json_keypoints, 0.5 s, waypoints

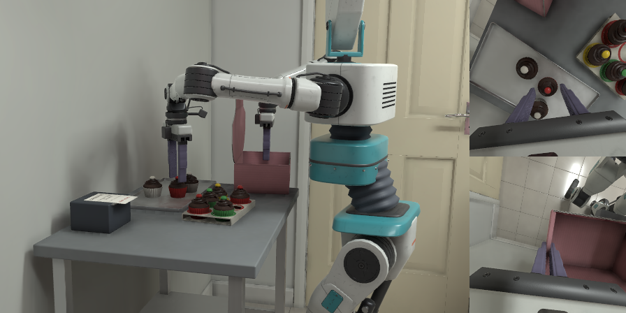R 423 -241 79, 1 0 -100, -36 93 0, 9. L 534 184 70, 0 -1 -100, -83 56 0, 65. Base. Camera -401 1574 418, 46 -87 -17, -88 -47 1
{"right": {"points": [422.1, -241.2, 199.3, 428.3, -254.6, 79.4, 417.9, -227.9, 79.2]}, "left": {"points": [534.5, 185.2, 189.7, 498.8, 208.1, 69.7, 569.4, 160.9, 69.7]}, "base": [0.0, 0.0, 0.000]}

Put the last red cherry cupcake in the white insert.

{"right": {"points": [422.2, -241.0, 199.7, 428.0, -253.4, 79.7, 418.5, -229.0, 79.6]}, "left": {"points": [534.7, 185.3, 156.7, 501.9, 206.7, 36.6, 567.5, 162.8, 36.8]}, "base": [0.1, 0.0, 0.000]}
